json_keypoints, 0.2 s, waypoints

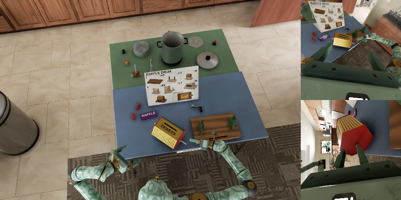R 552 -316 139, 49 80 -34, 19 -47 -86, 36. L 420 90 444, 50 -72 -48, -77 -63 14, 110. Base. Camera 12 -10 1758, 49 -3 -87, -13 -99 -4
{"right": {"points": [493.6, -412.9, 179.2, 547.2, -303.2, 162.9, 557.7, -329.5, 115.1]}, "left": {"points": [360.0, 176.4, 501.3, 370.3, 49.5, 452.4, 470.0, 130.9, 434.6]}, "base": [0.0, 0.0, 0.000]}

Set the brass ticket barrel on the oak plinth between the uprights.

{"right": {"points": [476.5, -412.6, 156.2, 540.5, -307.4, 158.0, 546.7, -324.9, 105.7]}, "left": {"points": [360.1, 176.5, 501.2, 370.5, 49.5, 452.3, 470.2, 131.0, 434.6]}, "base": [0.1, 0.0, 0.000]}
